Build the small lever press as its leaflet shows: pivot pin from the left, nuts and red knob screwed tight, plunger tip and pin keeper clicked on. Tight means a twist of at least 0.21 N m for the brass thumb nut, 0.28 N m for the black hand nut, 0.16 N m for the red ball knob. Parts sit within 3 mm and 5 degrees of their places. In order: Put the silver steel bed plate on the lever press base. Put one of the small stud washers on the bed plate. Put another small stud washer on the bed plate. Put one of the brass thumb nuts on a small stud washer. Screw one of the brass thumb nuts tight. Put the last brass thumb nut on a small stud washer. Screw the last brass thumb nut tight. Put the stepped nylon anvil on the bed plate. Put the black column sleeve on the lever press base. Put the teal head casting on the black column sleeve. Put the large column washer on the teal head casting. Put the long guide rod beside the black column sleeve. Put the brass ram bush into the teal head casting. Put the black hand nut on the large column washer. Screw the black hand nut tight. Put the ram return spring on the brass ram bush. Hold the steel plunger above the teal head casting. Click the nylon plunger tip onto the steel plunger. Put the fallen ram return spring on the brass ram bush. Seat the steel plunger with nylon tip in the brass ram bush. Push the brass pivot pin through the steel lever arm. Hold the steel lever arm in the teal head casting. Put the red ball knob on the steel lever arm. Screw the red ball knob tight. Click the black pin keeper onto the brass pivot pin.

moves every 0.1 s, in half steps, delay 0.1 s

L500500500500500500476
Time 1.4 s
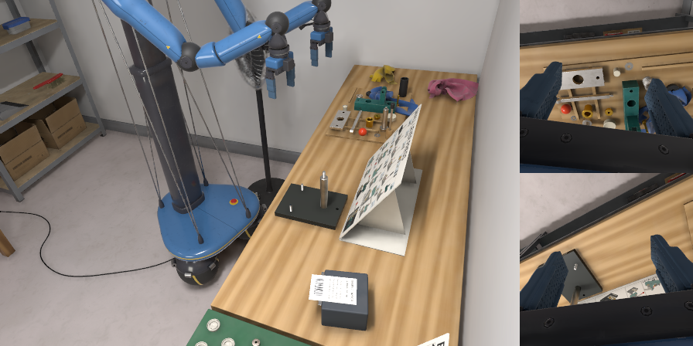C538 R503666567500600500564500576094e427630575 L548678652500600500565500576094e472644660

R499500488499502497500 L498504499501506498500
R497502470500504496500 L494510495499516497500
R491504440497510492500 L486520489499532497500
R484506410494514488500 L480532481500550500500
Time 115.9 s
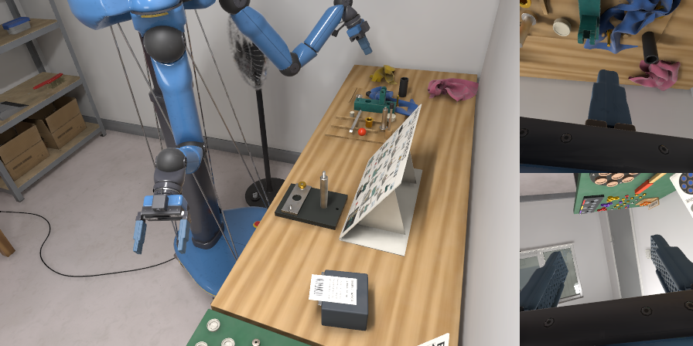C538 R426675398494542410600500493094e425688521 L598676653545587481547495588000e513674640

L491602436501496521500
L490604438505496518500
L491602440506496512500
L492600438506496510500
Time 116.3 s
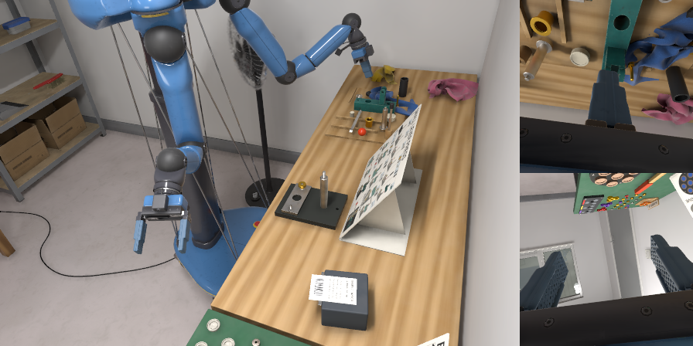C538 R426675398494542410600500494094e425688521 L596697639532593484544500590000e508678631

L493596441505496509500
L492586447505496509500
L494564462504498506500
L499540475
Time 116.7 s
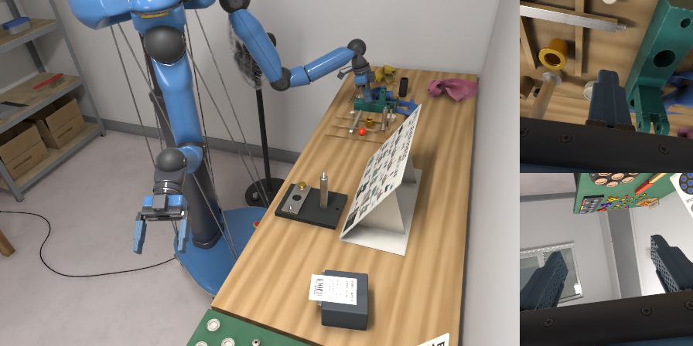C538 R426675398494542410600500494094e425688521 L595719626525596489541500591000e503681624

L499520488500500500500
hold
hold
L500498500
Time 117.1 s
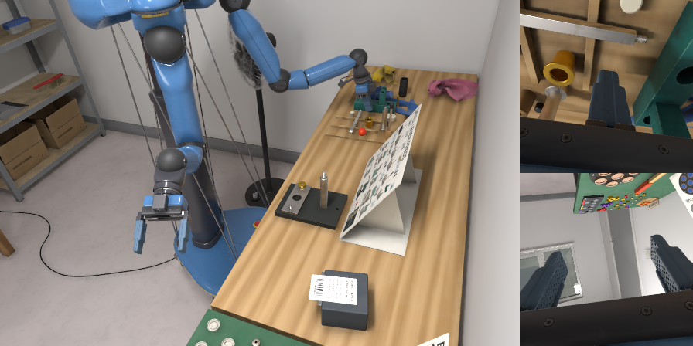C538 R426675398494542410600500494094e425688521 L595725623524597490541500591000e502681623

L500502500
L501512498
L499526497500498500500
L498536499
L498538499
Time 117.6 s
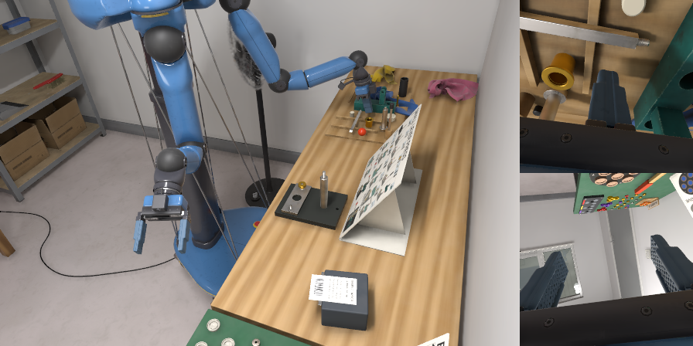C538 R426675398494542410600500494094e425688521 L595728623524597490541500591000e502682623

L497528496
L496514494500500500500
L493504492
L491500491
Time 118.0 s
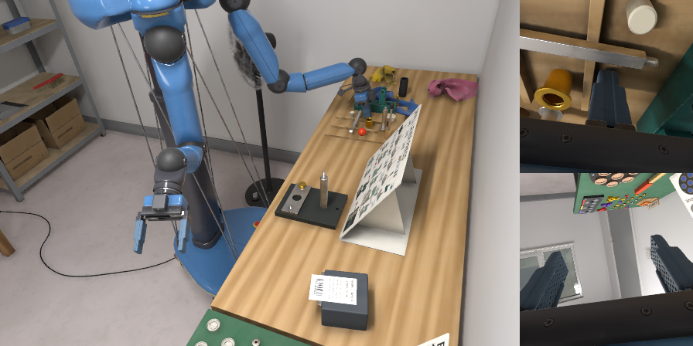C538 R426675398494542410600500494094e425688521 L594734622524597490540500592000e501682622

L493498492
L492500494
L492500494
hold
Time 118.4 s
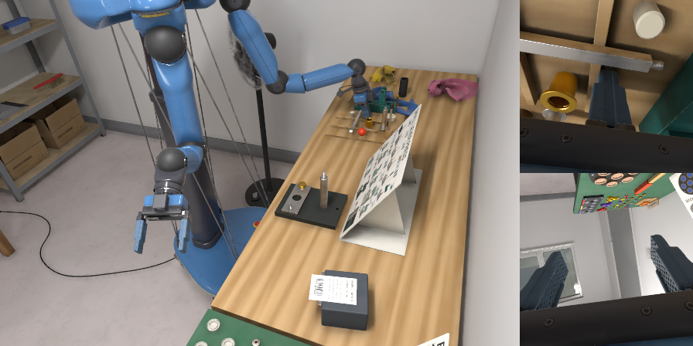C538 R426674398494542410600500494094e425688521 L593734621524597490540499592000e499683622

hold
L491500491
L487500489
L485500486
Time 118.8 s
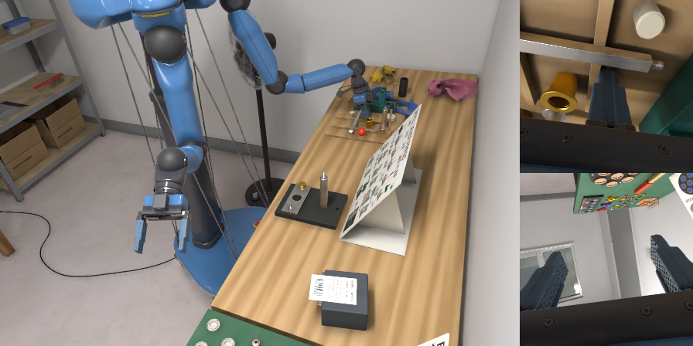C538 R426674398494542410600500494094e425688521 L593734620524596491540499592000e499683622

L485500486
L486500487
L490500488
L491500491
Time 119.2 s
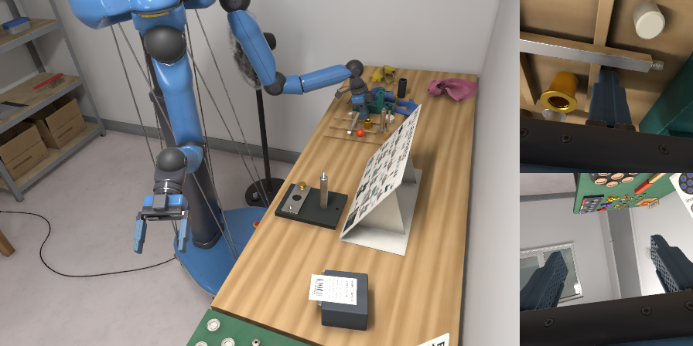C538 R426674398494542410600500494094e425688521 L591734619525596491540499592000e497683621

hold
hold
hold
L489500490
L488500488
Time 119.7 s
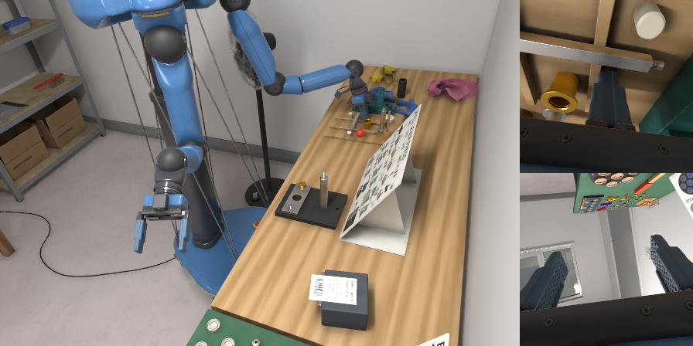C538 R426674398494542410600500494094e425688521 L591734619525596491540499592000e497684621

L485500484
L482500482
L477500478
L475500474
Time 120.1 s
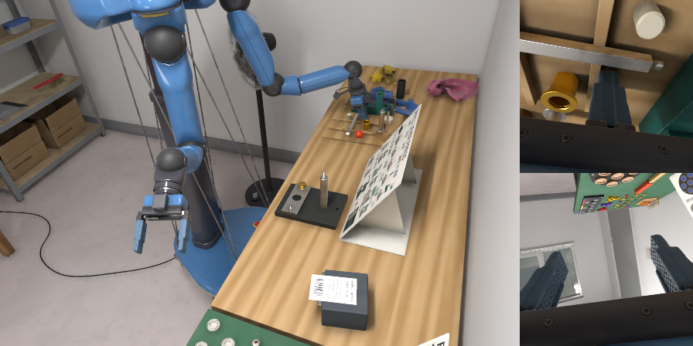C538 R426674398494542410600500494094e425688521 L589734616525596491540499592000e495684621

L472500471
L470500470
L472500471
L472500471
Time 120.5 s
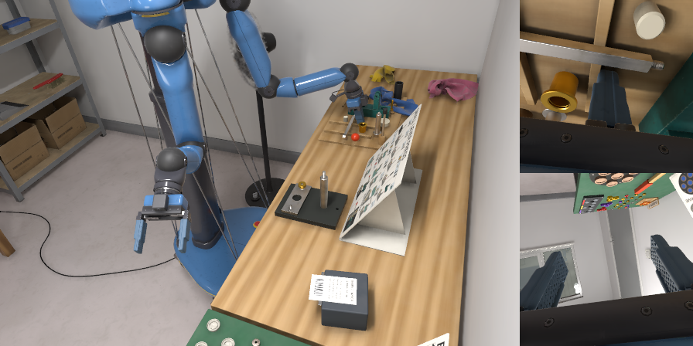C538 R426674398494542410600500494094e425688521 L584734611525596490540499592000e490685619

L472500471
L470500470
L470500470
L470500470
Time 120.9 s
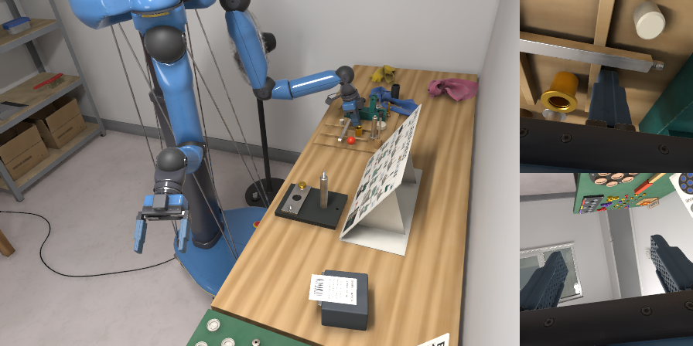C538 R426674398494542410600500494094e425688521 L579734606525596491540499592000e486686619

L472500471
L473500474
L477500478
L480500481
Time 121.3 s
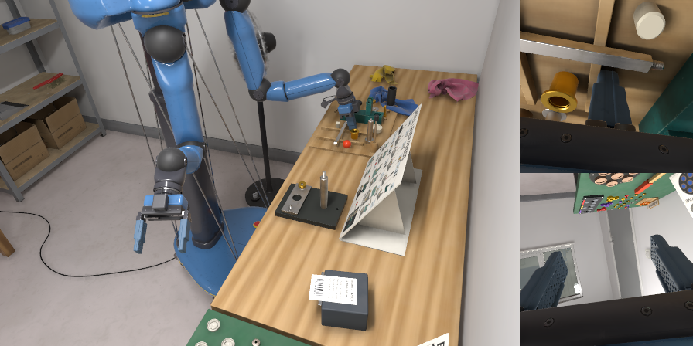C538 R426674398494542410600500494094e425688521 L574734601525596490540499592000e481687618

L485500484
L488500488
hold
hold
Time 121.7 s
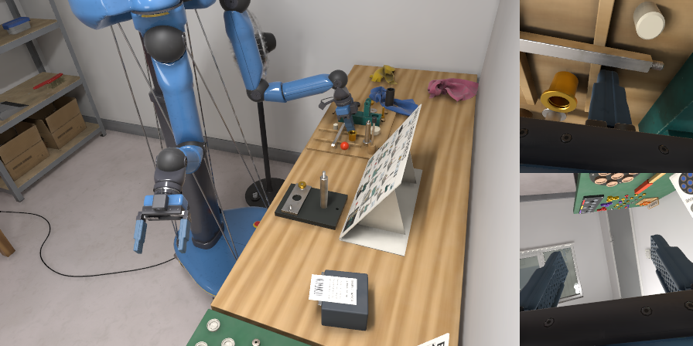C538 R426674398494542410600500494094e425688521 L572734598525596491540499592000e480687618

L497490496499500502500
L502474501500500500500
L506444510500500500500
L513426524501500503500
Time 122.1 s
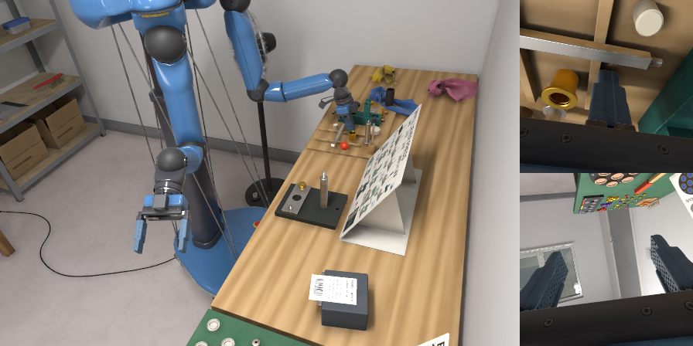C538 R426674398494542410600500494094e425688521 L572731598525596491540499592000e480687618

L525416541502500505500
L536412558503500504500
L546412571503500499500
L549416577505500494500
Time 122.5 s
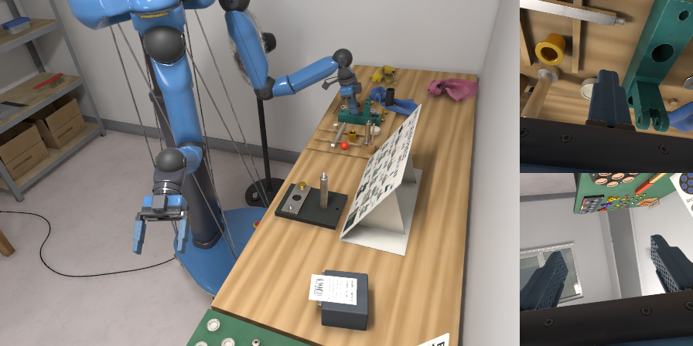C538 R426675398494542410600500494094e425688521 L577713607523597492540498592000e489686618

L552420581506498487500
L553422583508498484500
L556424587511500483500
L557426588512498484500
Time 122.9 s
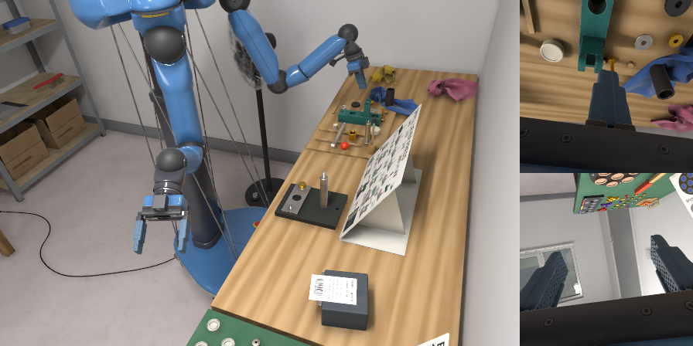C538 R426675398494542410600500494094e425688521 L588695625531595496539491592000e502682622

L556426587513496486500
L552428585512498490500
L545444577511498496500
L536468564510498503500
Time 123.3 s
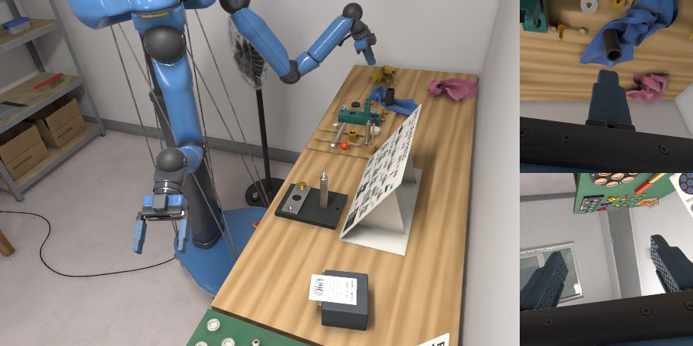C538 R426675398494542410600500494094e425688521 L600679644540591505536479591000e515675629

L522510542505498509500
L510548520499498515500
L501574507497498521500
L496584500495500524500
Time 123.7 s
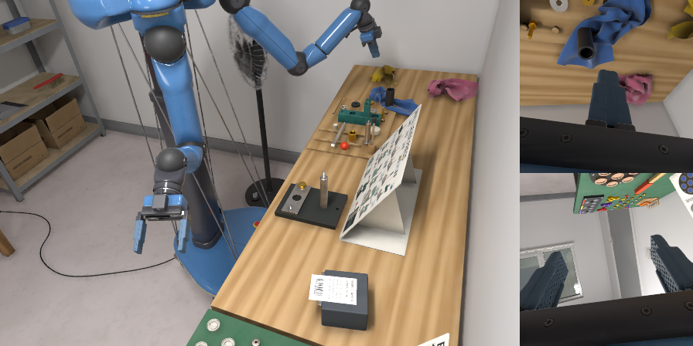C538 R426675398494542410600500494094e425688521 L606680654534594508537479591000e521670633

L492588498495500524500
L492588498495500524500
L494586499495500524500
L494584499495500524500
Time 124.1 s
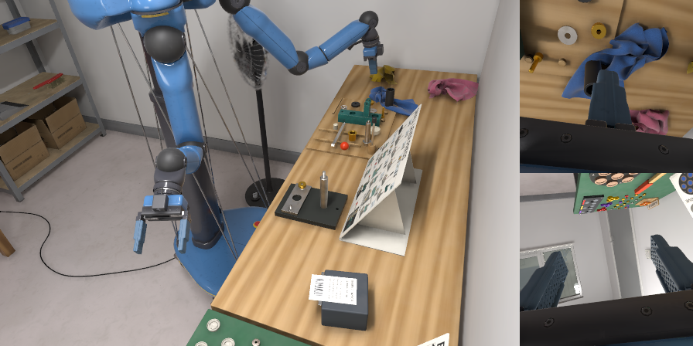C538 R426675398494542410600500494094e425688521 L604700654515599504539490591000e522669634

L494582499496500518500
L496574500497500512500
L497556501499500506500
L500534500
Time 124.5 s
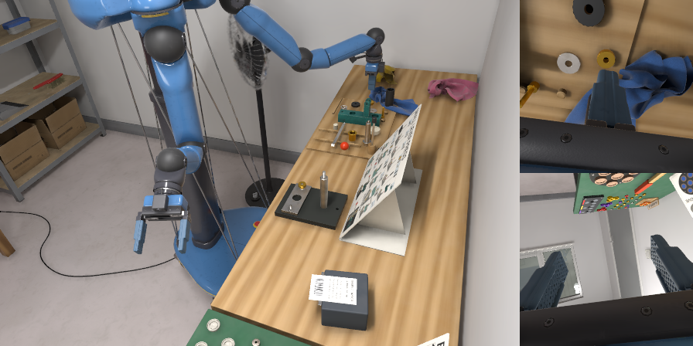C538 R426675398494542410600500494094e425688521 L603718654501600500540499592000e525666635

L500516500
hold
hold
hold
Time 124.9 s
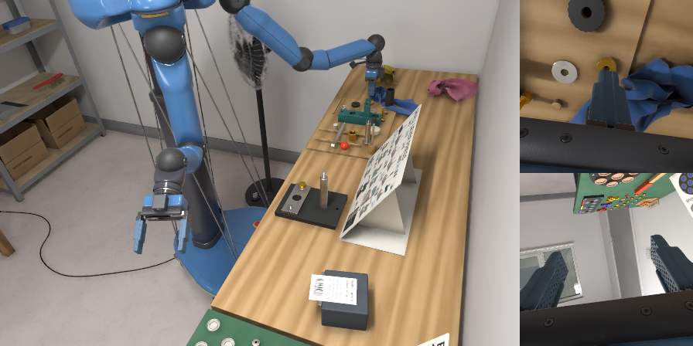C538 R426675398494542410600500494094e425688521 L603723654500600501540499592000e526666635

L500498500500500500533
hold
hold
hold
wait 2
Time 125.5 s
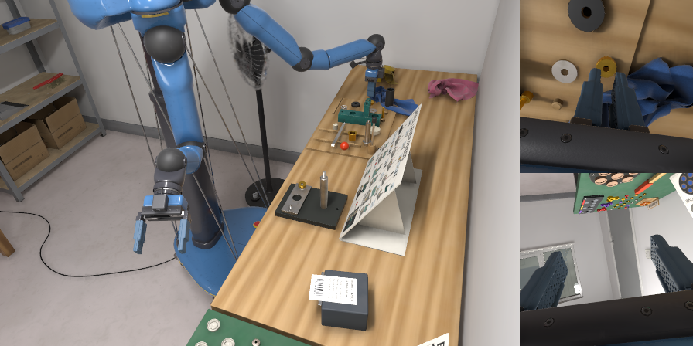C538 R426675398494542410600500494094e425688521 L603723654500600501540499592022e526666634

hold
hold
L498508499
L499520497
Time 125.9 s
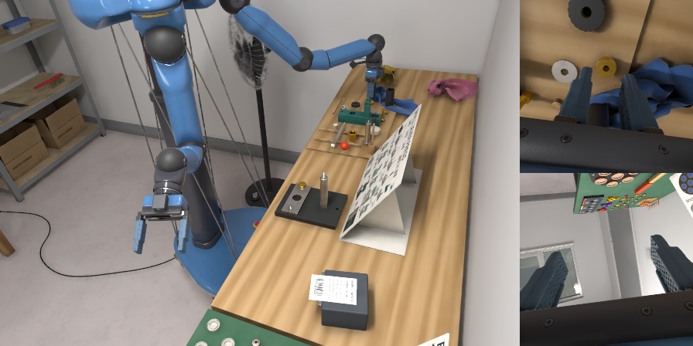C538 R426675398494542410600500494094e425688521 L603723654500600501540499592033e526666634

L501534498497500501500
L500542500
L500540500
L500528500
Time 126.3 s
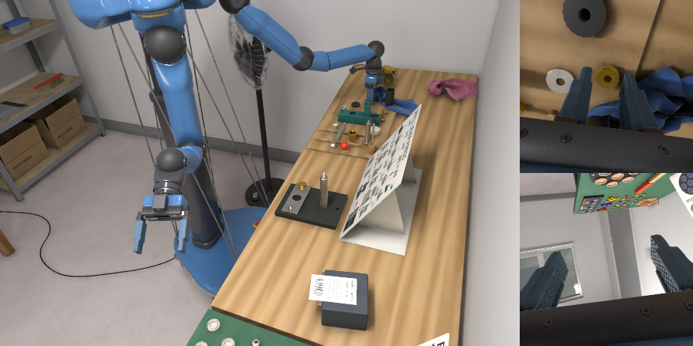C538 R426675398494542410600500494094e425688521 L603731654499600500540501592033e526666635

L502514501
L500504500
hold
hold
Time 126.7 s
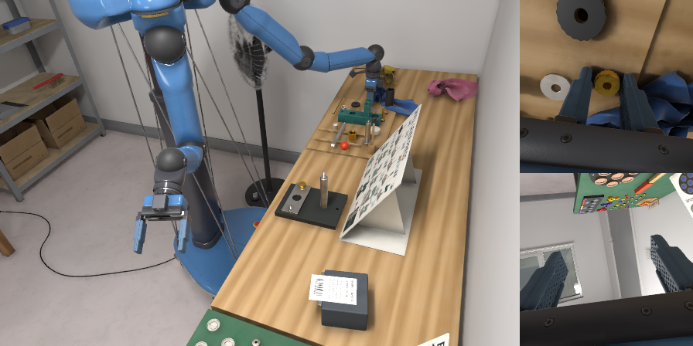C538 R426675398494542410600500494094e425688521 L603734654500600500540500592033e527665635

hold
L500500500500500500467
hold
hold
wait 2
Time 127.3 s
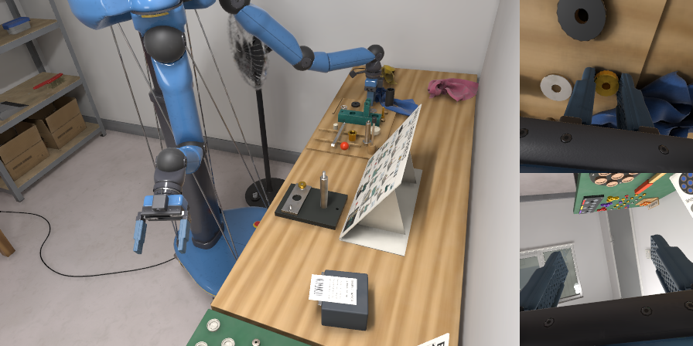C538 R426675398494542410600500494094e425688521 L603734654500600500540500592027e527665635

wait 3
L500486500
L500468500
L500446500
L500428500501500498500
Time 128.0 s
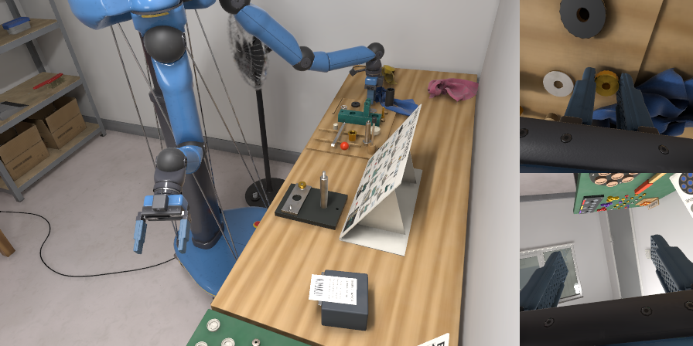C538 R426675398494542410600500494094e425688521 L603731654500600500540500592027e526666635

L502418501502500492500
L503414499503500488500
L504412500504500482500
L506412501504500478500
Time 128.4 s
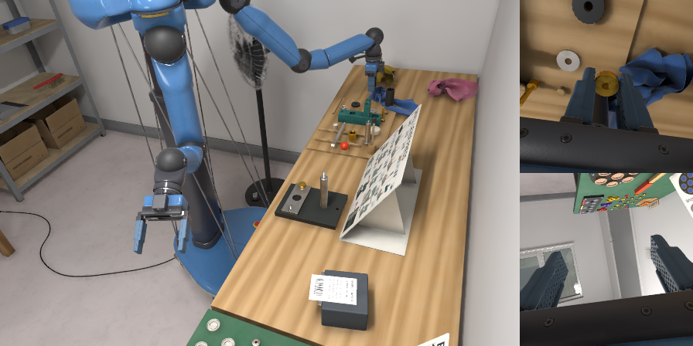C538 R426675398494542410600500494094e425688521 L604714654506600501540496591027e524668634

L505412503505500476500
L505410503506500474500
L508410502506500474500
L506412501505500476500
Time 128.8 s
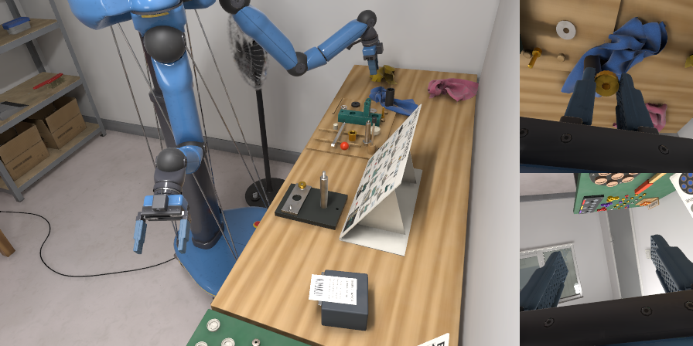C538 R426675398494542410600500494094e425688521 L605693654525597506538485591027e520670633

L505412498505500476500
L503418495505498476500
L490440475501494480500
L475466455494490484500
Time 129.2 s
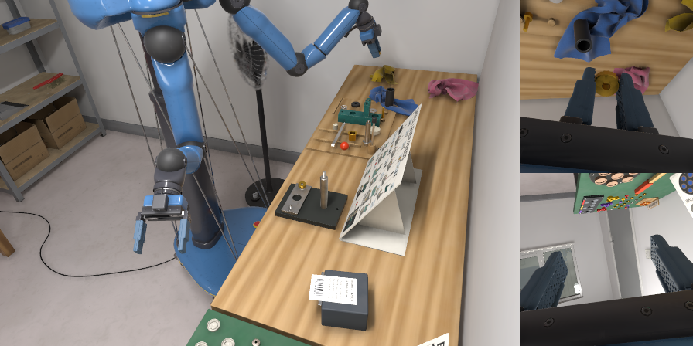C538 R426675398494542410600500494094e425688521 L606674654542590510534474590027e520671633

L459496429487486489500
L445520407480484495500
L439530397478482496500
L437532396475480497500
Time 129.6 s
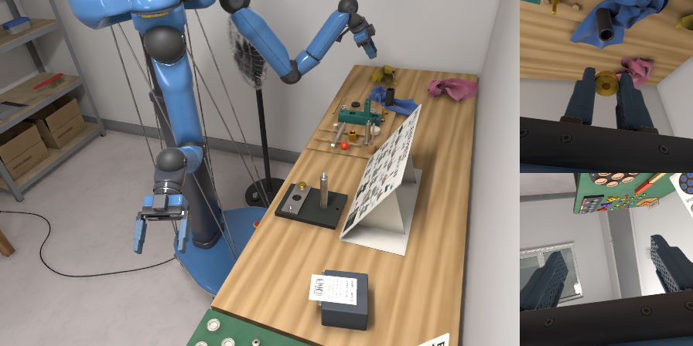C538 R426675398494542410600500493094e425688521 L598672639549587507522479595027e512677626

L439534397473482500500
L438534394474482503500
L438534394474482503500
L438534394471482504500
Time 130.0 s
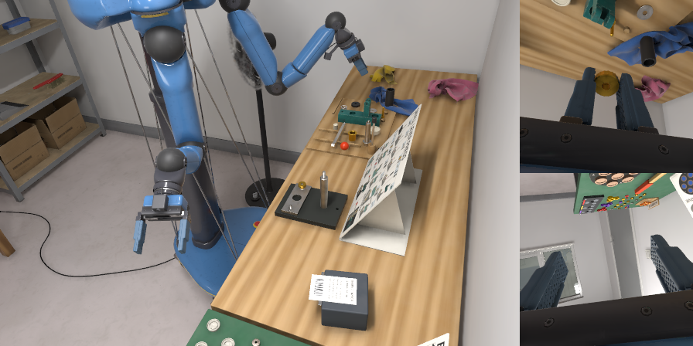C538 R426675398494542410600500493094e425688521 L584679615550587498508498600027e497683619

L435534395473482509500
L433536394475482515500
L435536395477480520500
L435536395480480524500
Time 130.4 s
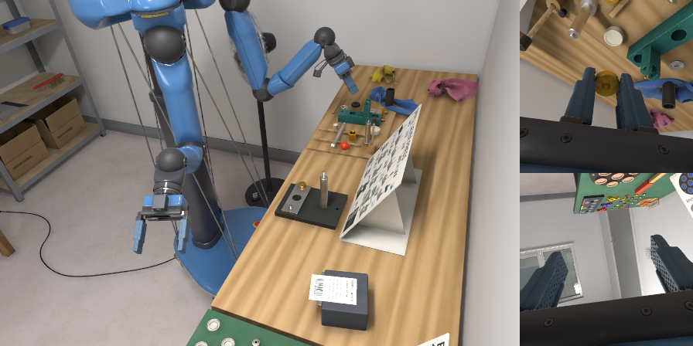C538 R426675398494542410600500493094e425688521 L570687592546588488493517598027e485686615

L433536394481480522500
L433536394483480521500
L433534396485480522500
L433534396487480523500
